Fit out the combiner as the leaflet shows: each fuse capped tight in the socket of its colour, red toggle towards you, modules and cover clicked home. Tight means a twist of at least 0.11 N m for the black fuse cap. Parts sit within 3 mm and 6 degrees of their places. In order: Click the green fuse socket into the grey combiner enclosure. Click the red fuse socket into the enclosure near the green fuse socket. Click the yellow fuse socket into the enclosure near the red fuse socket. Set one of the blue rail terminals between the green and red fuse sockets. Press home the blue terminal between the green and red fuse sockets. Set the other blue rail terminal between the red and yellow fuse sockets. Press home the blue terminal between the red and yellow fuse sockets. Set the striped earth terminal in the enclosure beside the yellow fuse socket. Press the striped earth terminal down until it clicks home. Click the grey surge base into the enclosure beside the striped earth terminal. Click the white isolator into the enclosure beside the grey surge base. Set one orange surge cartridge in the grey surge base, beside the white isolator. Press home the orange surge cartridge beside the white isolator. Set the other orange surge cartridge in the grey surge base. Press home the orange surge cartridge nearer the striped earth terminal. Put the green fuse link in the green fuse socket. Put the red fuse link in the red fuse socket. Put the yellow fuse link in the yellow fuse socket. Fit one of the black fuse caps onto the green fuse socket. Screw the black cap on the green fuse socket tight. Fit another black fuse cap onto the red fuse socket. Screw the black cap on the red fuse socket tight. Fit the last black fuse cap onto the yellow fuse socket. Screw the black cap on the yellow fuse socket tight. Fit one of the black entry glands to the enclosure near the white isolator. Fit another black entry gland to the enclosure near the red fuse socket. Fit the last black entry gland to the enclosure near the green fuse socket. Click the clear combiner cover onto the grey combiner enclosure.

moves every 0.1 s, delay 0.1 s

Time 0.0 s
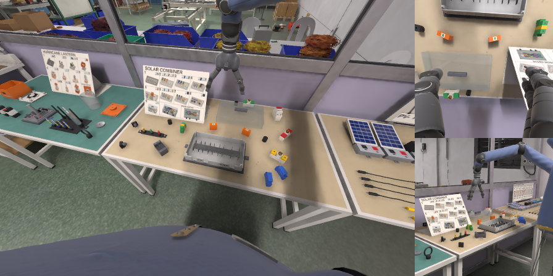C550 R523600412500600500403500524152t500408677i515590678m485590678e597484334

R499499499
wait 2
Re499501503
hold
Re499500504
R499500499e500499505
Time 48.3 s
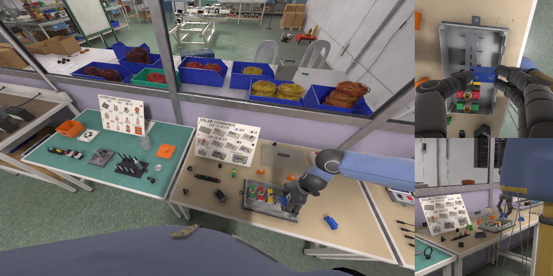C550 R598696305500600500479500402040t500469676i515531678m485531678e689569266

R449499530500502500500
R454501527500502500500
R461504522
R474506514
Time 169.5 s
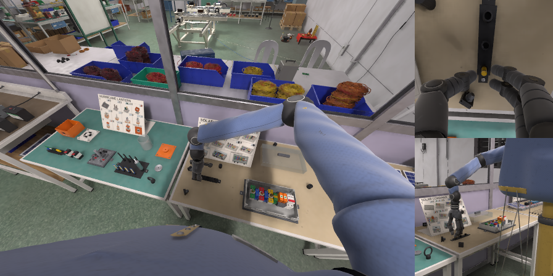C550 R487717348499600500477500403022t500477676i515521678m485521678e586587351

Rm500501500
Rt500503500i500496500m500496500
Rt500504500i500495500m500495500
Ri500494499
Rt500504500i500494500m500495500
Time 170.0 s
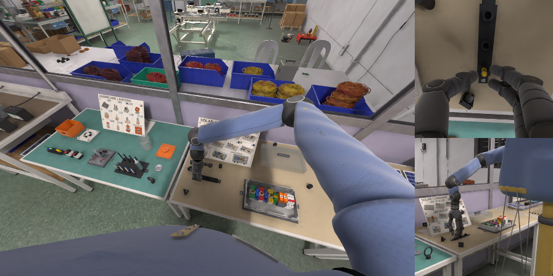C550 R487717348499600501477500403017t500479676i515518678m485518678e586587351

Rt500504500i500495500m500495500
Rt500504500i500495500m500495500
Rt500504500i500495500m500495500
Rt500504500i500495500m500495500
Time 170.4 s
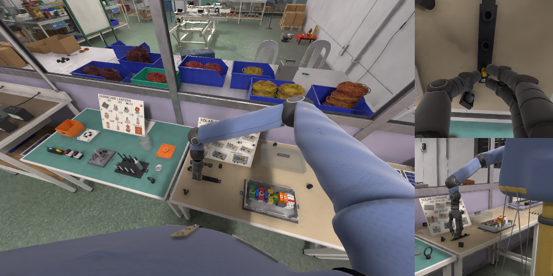C550 R487717348499600501477500403007t500484676i515513678m485513678e586587351

Rt500499500i500499500m500495500
Rt500501499i500498499m500499499
Rt500504498i500496498m500499498
hold
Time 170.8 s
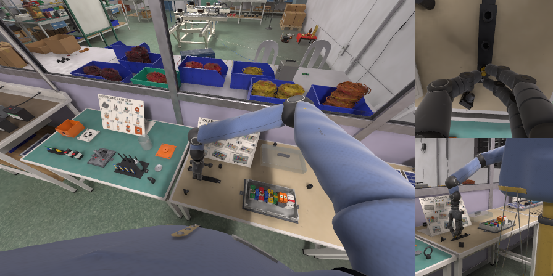C550 R487717348499600500477500403003t500484676i515511678m485508678e586587351

Rm500499500
Rm500499500
Ri500496498
hold
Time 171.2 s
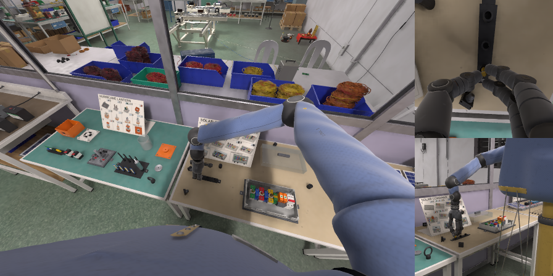C550 R487717348499600500477500403001t500486676i515511678m485507677e586587351

hold
R499493499
R500486499
R508478496
R520474492
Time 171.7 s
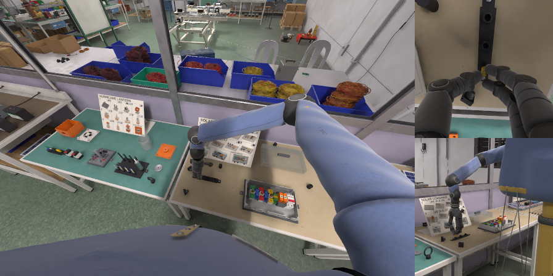C550 R488711348499600501477500403001t500486676i515511678m485507677e589584351

R536479488e535480495
R548486484e546485489
R553489482e552489484
R553490481
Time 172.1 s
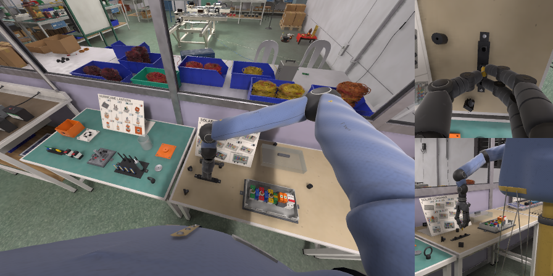C550 R508704342499600501477501403001t500486676i515511678m485507677e608577347

R552490481500500499500
R552489482
R552489482e550485474
R553490482
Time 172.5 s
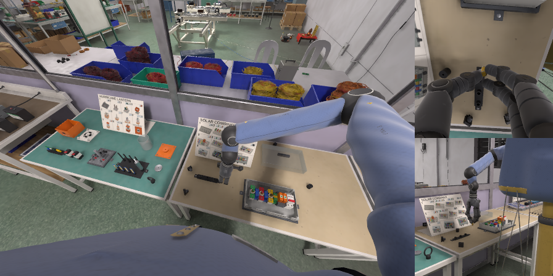C550 R531700334500600502477502403001t500486676i515511678m485507677e630571337

R552490482500500499500
R552490482
R552489482e549484460
R552489482
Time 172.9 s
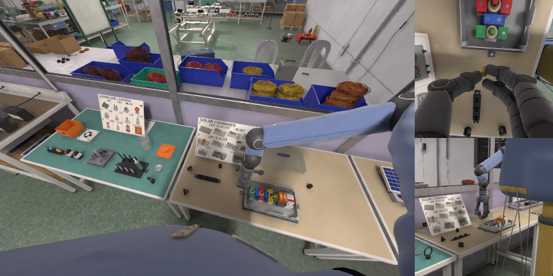C550 R555695327500600502477502403001t500486676i515511678m485507677e653564320

R552489482500500498500
R552490482
R552492482e545489442
R551496482e541490440
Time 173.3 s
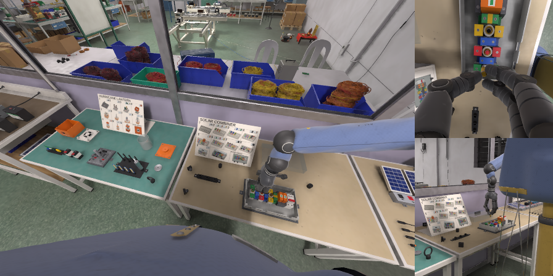C550 R579691319501600502477503403001t500486676i515511678m485507677e673559297

R542508486e532500449
R530518490e519509464
R516519494
R505514498
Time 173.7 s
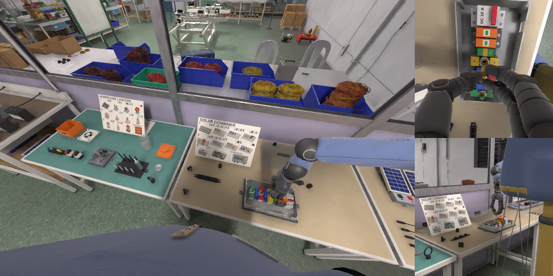C550 R593698315501600502477502403001t500486676i515511678m485507677e682562282

R499507499
hold
hold
hold
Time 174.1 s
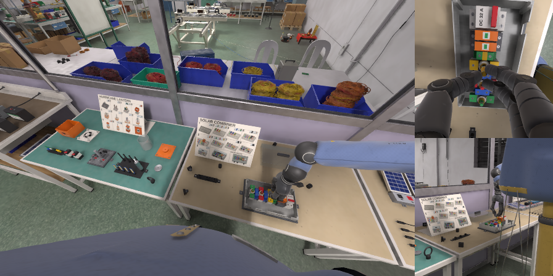C550 R593700314502600502477502403001t500486676i515511678m485507677e682563282

hold
R499499500
R499501501499500500500
R498503502496500502500
R497506502496500502500
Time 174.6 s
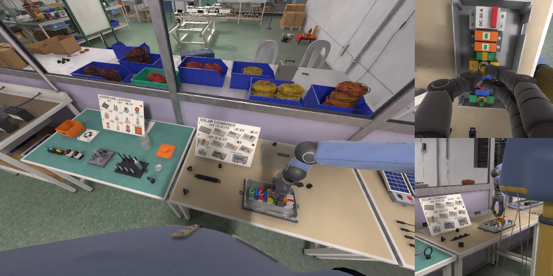C550 R593701315501600501477501403001t500486676i515511678m485507677e682563283

R498508501
R499509499
R500509498
R500509499
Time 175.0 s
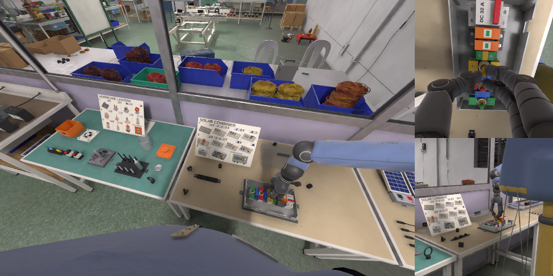C550 R593705315500600498477498403001t500486676i515511678m485507677e681566283

R499508500
R499505500
R499501499
hold
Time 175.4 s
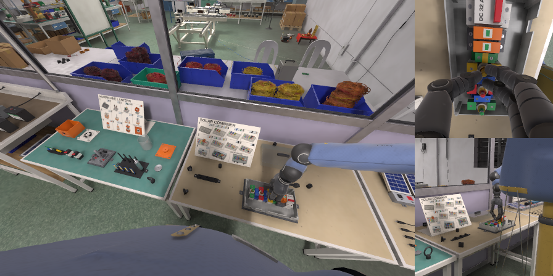C550 R593708315500600498477498403001t500486676i515511677m485507677e681568284

hold
R499500500t500501500i500498500
R499499500t500501500i500500501
Rt500498500i500502500m500502500
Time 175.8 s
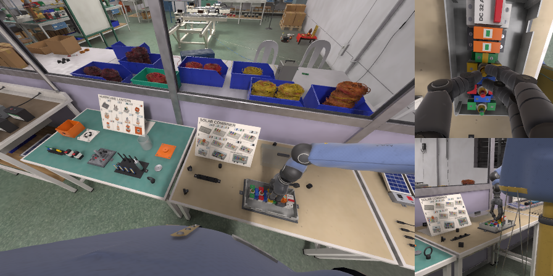C550 R593708316500600498477498403002t500485676i515511678m485507677e681568284

R499499499t500497500i500503500m500503500
Rt500496500i500504500m500505500
Rt500492500i500510500m500512501
Ri500510500m500511501
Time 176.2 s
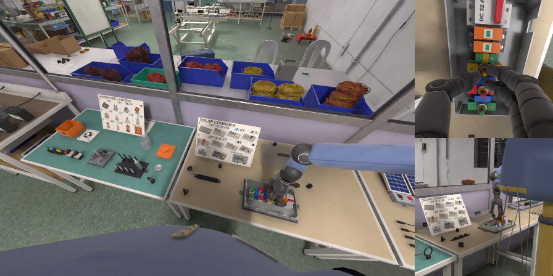C550 R593708315500600498477498403011t500481676i515515678m485512677e681568283

Rt500496500i500507500m500509501
R498498499m500505501
hold
hold
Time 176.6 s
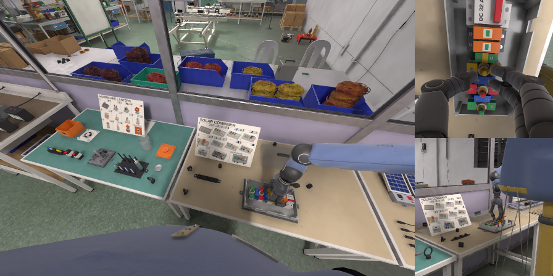C550 R593708315500600498477498403023t500476676i515522677m485522678e681568283

hold
R499492500t500500501e501493499
R500485500t500495501i500505501m500505500
R507478501500498500500t500489500i500511500m500511500
R518475504500495500500
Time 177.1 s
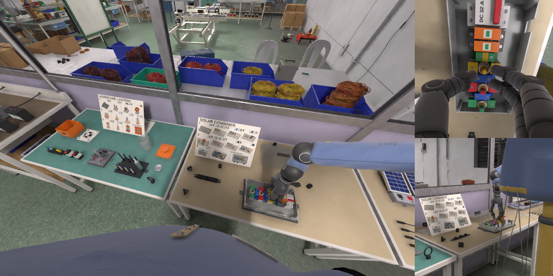C550 R594703315500600498477498403028t500474677i515524678m485524678e682563282

R534484507500486500500i500507500
R547496511500477500500e515488465
R551502512500472500500e514490466
R549502512501469500500
